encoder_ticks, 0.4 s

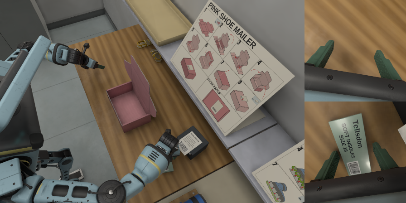R joints 113 36 -96 63 91 -80 -46, 638 -310 839, 1 1 -100, 96 -29 1, 70. L joints 65 66 -41 124 37 -88 74, 517 400 890, 54 28 -79, 48 -88 2, 85. Torso joints 392. Base. Camera 422 -605 1905, 24 50 -84, 90 -43 0
3339,2457,954,2764,3083,1140,1521,70,2793,2797,1577,3455,2470,1041,2896,85,392,0,0,2048

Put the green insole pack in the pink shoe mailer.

3331,2453,955,2758,3080,1144,1519,62,2793,2797,1577,3455,2470,1042,2896,85,392,0,0,2048
